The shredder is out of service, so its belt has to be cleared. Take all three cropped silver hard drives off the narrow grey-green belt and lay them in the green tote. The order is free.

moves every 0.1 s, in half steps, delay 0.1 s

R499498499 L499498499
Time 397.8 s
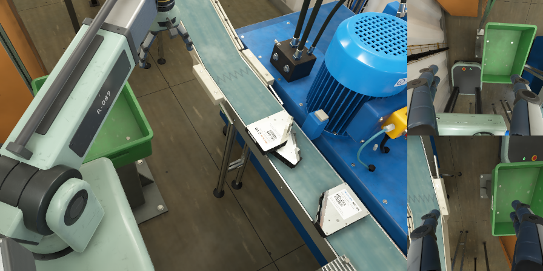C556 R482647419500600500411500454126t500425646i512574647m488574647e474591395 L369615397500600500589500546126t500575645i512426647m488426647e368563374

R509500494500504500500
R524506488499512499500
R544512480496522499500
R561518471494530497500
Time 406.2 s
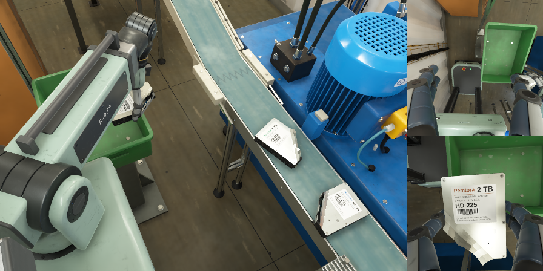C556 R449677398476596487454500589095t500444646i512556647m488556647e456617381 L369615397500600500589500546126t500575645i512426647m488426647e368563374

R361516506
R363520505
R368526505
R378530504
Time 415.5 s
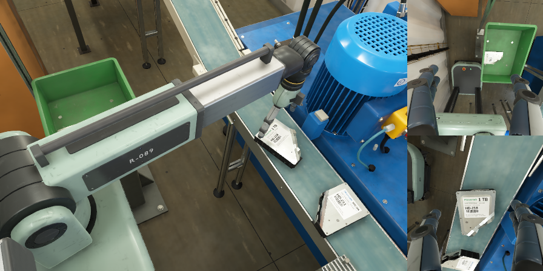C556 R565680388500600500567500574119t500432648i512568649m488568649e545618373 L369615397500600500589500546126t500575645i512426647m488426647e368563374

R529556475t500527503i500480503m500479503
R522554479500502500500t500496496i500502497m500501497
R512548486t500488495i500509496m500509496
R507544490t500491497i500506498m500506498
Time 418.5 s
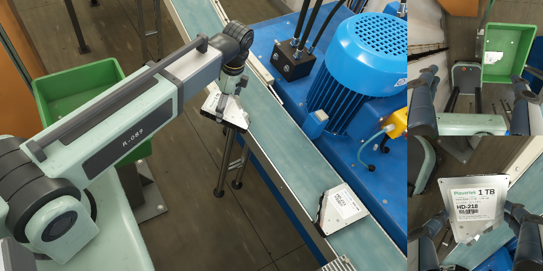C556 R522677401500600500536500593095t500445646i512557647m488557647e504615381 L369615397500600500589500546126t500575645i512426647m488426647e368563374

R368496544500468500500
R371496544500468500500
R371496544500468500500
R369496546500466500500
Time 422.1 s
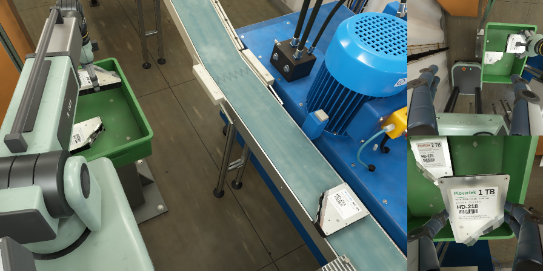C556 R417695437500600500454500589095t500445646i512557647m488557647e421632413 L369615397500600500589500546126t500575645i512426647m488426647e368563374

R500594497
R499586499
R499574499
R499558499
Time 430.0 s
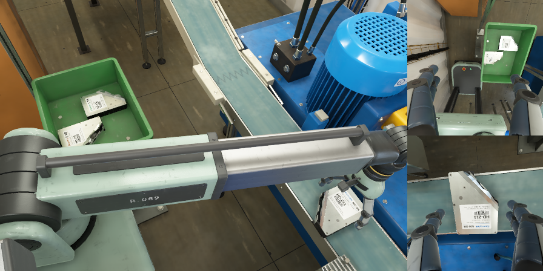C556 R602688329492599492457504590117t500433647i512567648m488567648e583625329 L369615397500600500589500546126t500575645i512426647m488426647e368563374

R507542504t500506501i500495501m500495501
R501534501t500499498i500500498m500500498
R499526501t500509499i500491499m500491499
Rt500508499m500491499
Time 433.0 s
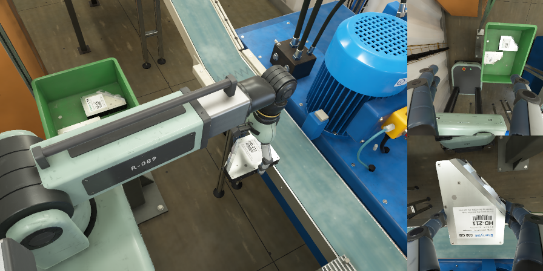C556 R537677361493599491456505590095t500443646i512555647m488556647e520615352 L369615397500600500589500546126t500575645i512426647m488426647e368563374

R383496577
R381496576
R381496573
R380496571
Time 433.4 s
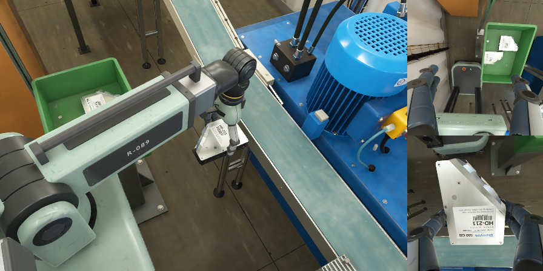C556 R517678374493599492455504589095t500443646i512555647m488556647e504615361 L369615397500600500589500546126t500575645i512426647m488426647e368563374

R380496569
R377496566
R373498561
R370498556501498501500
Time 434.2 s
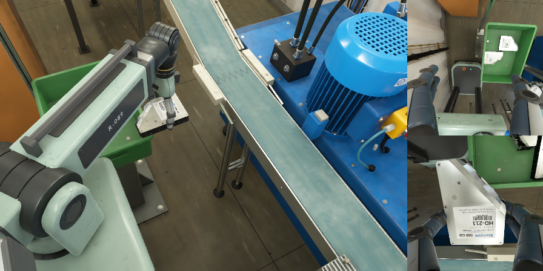C556 R474679394493599492454504589095t500443646i512555647m488556647e470616375 L369615397500600500589500546126t500575645i512426647m488426647e368563374

R367518529
R371524525
R379528519
R398528515
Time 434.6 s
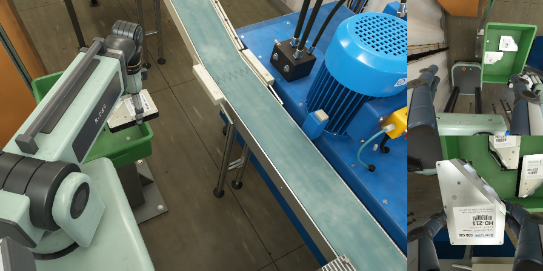C556 R453683398493599492454504589095t500443646i512555647m488556647e453620379 L369615397500600500589500546126t500575645i512426647m488426647e368563374

R422526511
R449518508
R472508502
hold
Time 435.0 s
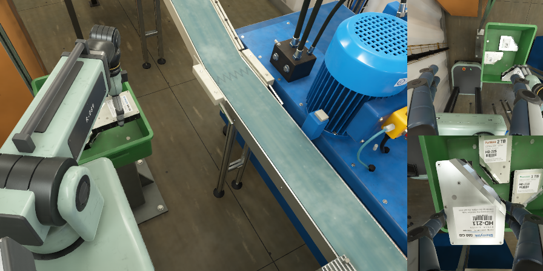C556 R442688400493599492454504589095t500443646i512555647m488556647e445623380 L369615397500600500589500546126t500575645i512426647m488426647e368563374

hold
R500496500
R500496500
hold
hold
hold
R501496499
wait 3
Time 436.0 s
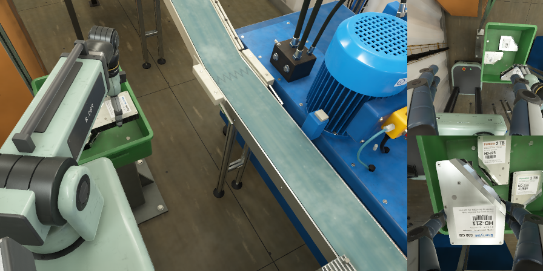C556 R442688400492599492454503589095t500443646i512555647m488556647e445623380 L369615397500600500589500546126t500575645i512426647m488426647e368563374

R499514499
R499534499
R499558499
R499574499
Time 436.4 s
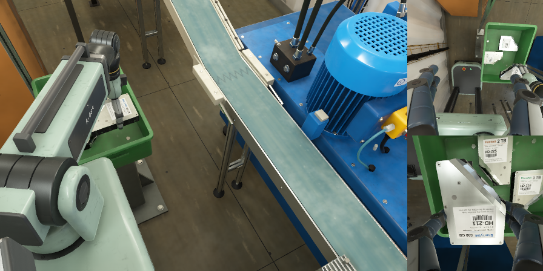C556 R442693400492599492454503589095t500443646i512555647m488556647e445628380 L369615397500600500589500546126t500575645i512426647m488426647e368563374

R499586499
R499592499
R500590500
R500584500
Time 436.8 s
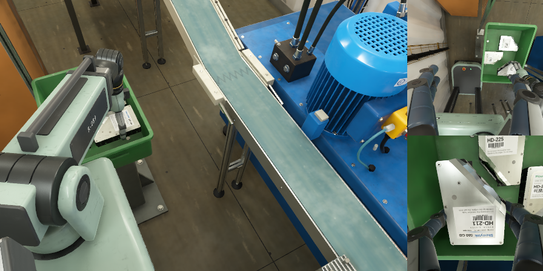C556 R442709400492599492454504589095t500443646i512555647m488556647e445640381 L369615397500600500589500546126t500575645i512426647m488426647e368563374

R500572500
R499558499
R499546499
R499534499
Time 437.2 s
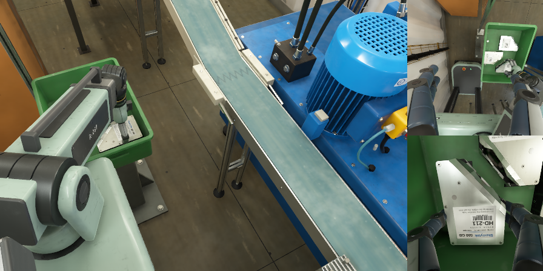C556 R442721400492599492454504589095t500443646i512555647m488556647e445650382 L369615397500600500589500546126t500575645i512426647m488426647e368563374

R500526500
R499520499t500528499i500476500m500477500
R500512500t500510501i500492501m500492501
R500502500t500499500i500501500m500501500
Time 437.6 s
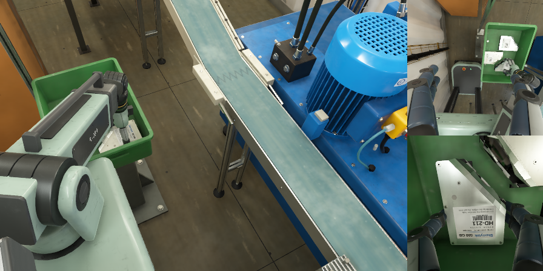C556 R442725400492599492454503589096t500442646i512555647m488556647e445653382 L369615397500600500589500546126t500575645i512426647m488426647e368563374

Rt500497500i500503500m500503500
Rt500496500i500505500m500505500
Rt500494500i500507500m500507500
Rt500496500i500504500m500508500
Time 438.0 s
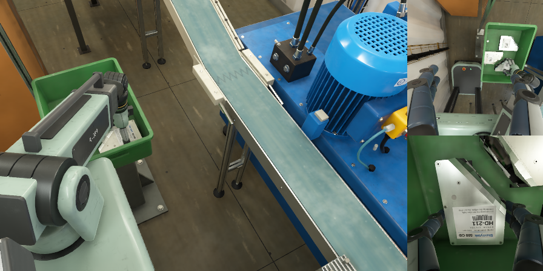C556 R442725400492599492454503589106t500437646i512561647m488560647e445653382 L369615397500600500589500546126t500575645i512426647m488426647e368563374

Rt500498500
Rt500501500m500504500
R499486499
R499464499
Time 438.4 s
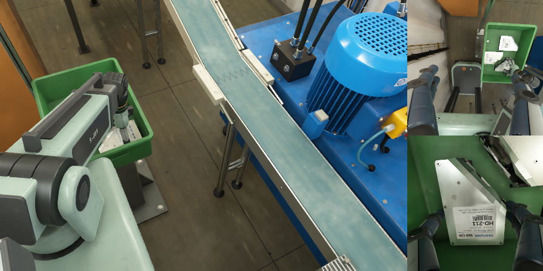C556 R442725400492599492454503589111t500436646i512562647m488567647e445653382 L369615397500600500589500546126t500575645i512426647m488426647e368563374

R500434500m500497500
R500410500m500496500
R500388500m500496500
R499372499
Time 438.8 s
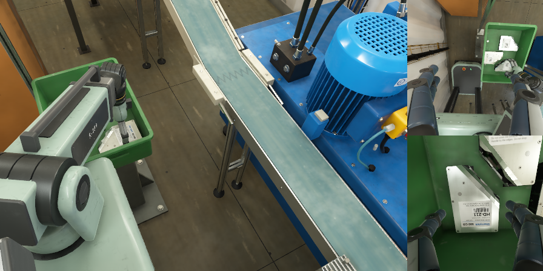C556 R442712400492599492454503589109t500436646i512562647m488563647e445642381 L369615397500600500589500546126t500575645i512426647m488426647e368563374

R499364501
R501360504
R507364513
R517374520
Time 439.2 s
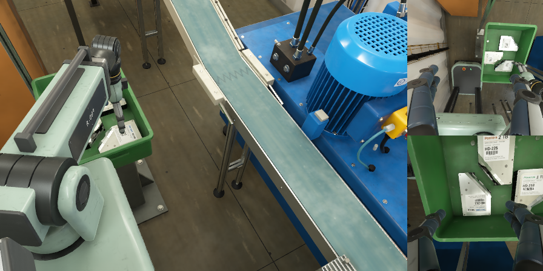C556 R442689400492599493454503589109t500436646i512562647m488562647e445624380 L369615397500600500589500546126t500575645i512426647m488426647e368563374

R521394519t500488500i500512500m500512500
R521418507
R517444497
Rm500502500
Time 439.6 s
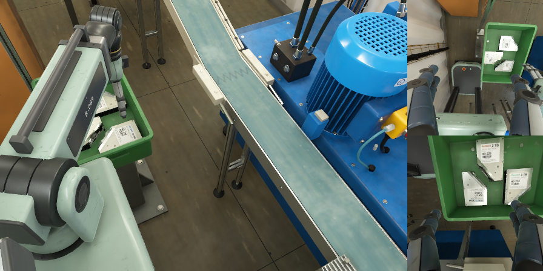C556 R446674402492599492454503589126t500425646i512574647m488574647e448613382 L369615397500600500589500546126t500575645i512426647m488426647e368563374

hold
hold
hold
hold
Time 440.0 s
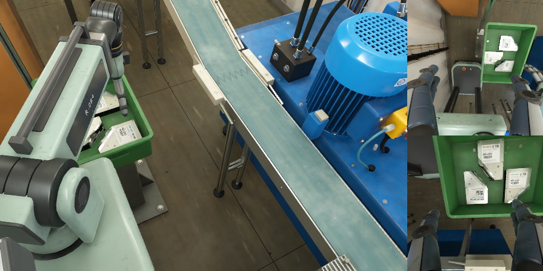C556 R446672402492599492454503589126t500424646i512575647m488574647e449611382 L369615397500600500589500546126t500575645i512426647m488426647e368563374

hold
hold
hold
hold
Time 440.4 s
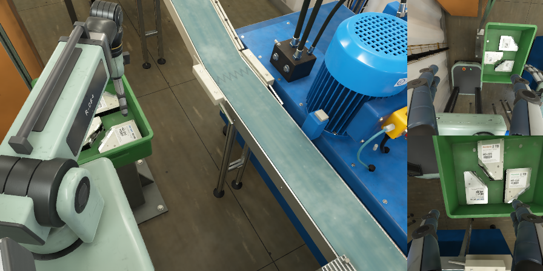C556 R446672402492599492454504589126t500424646i512575647m488574647e448612382 L369615397500600500589500546126t500575645i512426647m488426647e368563374

hold
hold
hold
hold
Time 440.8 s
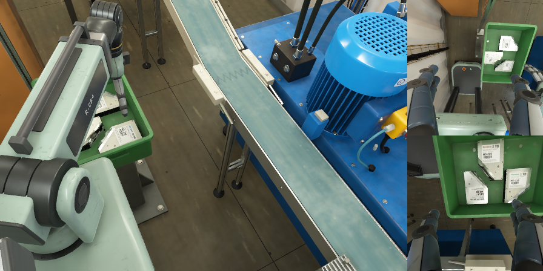C556 R446672402492599492454504589126t500424646i512575647m488574647e448612382 L369615397500600500589500546126t500575645i512426647m488426647e368563374

done
